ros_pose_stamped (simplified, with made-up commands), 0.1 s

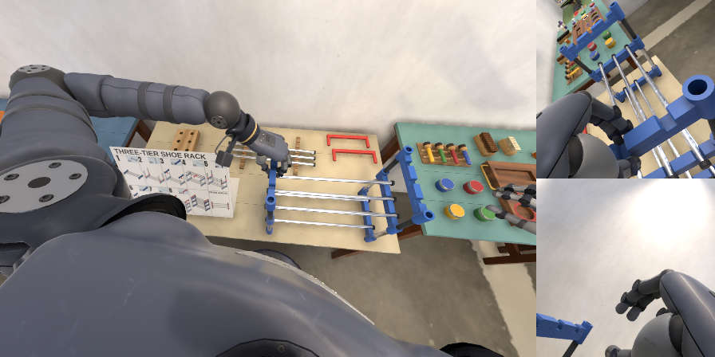R 477 -393 394, 40 77 -50, 23 44 87, 36, tips 15 21 124, 24 72 126, 6 72 125, -10 40 66, -21 40 60. L 356 127 342, -3 -4 -100, -34 94 -3, 12, tips 15 -34 124, 24 -61 125, 6 -61 125, -10 -43 56, -22 -41 51. Base. Head 25 63. Camera 108 26 821, 41 19 -89, 42 -91 0
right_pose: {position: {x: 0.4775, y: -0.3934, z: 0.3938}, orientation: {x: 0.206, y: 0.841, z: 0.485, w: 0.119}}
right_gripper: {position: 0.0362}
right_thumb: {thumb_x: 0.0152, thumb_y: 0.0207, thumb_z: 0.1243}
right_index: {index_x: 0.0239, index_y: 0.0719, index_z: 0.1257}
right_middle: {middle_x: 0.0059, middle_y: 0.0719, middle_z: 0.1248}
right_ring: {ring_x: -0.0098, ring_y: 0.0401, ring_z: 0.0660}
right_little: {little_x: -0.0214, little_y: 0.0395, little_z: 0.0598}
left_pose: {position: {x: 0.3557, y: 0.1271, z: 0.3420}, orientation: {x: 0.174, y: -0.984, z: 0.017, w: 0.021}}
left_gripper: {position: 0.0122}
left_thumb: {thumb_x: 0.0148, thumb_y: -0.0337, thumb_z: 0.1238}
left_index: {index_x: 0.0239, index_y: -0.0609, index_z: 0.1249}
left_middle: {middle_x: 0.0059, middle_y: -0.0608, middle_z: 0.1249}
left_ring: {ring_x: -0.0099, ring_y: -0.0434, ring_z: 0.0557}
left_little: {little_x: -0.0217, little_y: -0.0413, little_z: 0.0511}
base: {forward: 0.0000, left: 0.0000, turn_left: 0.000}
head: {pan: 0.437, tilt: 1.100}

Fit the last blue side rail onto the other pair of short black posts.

right_pose: {position: {x: 0.4774, y: -0.3933, z: 0.3939}, orientation: {x: 0.206, y: 0.841, z: 0.485, w: 0.119}}
right_gripper: {position: 0.0359}
right_thumb: {thumb_x: 0.0148, thumb_y: 0.0203, thumb_z: 0.1243}
right_index: {index_x: 0.0240, index_y: 0.0718, index_z: 0.1257}
right_middle: {middle_x: 0.0054, middle_y: 0.0719, middle_z: 0.1248}
right_ring: {ring_x: -0.0098, ring_y: 0.0401, ring_z: 0.0659}
right_little: {little_x: -0.0208, little_y: 0.0396, little_z: 0.0590}
left_pose: {position: {x: 0.3554, y: 0.1270, z: 0.3408}, orientation: {x: 0.174, y: -0.984, z: 0.017, w: 0.021}}
left_gripper: {position: 0.0000}
left_thumb: {thumb_x: 0.0173, thumb_y: -0.0595, thumb_z: 0.1129}
left_index: {index_x: 0.0216, index_y: -0.0477, index_z: 0.1201}
left_middle: {middle_x: 0.0054, middle_y: -0.0487, middle_z: 0.1195}
left_ring: {ring_x: -0.0101, ring_y: -0.0437, ring_z: 0.0555}
left_little: {little_x: -0.0211, little_y: -0.0409, little_z: 0.0515}
